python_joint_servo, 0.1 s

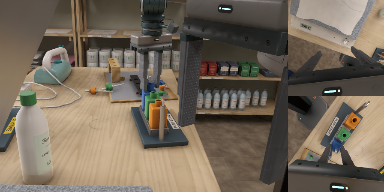R joints 97 14 -97 107 -86 82 -32, 514 29 981, 0 0 -100, 83 56 0, 39. L joints 109 86 -88 103 96 -109 49, 443 598 1110, 0 0 -100, 50 -86 0, 128. Torso joints 722. Base. Camera 545 895 1278, -1 -93 -36, -100 0 3
right.servo_j([1.689, 0.237, -1.701, 1.864, -1.493, 1.437, -0.555])
right.gripper.move(0.039)
left.servo_j([1.895, 1.504, -1.544, 1.806, 1.674, -1.903, 0.847])
left.gripper.move(0.128)
torso.move(0.722)
base.move(0.000, 0.000, 0.000)

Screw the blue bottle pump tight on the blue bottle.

right.servo_j([1.684, 0.238, -1.695, 1.862, -1.495, 1.445, -1.011])
right.gripper.move(0.035)
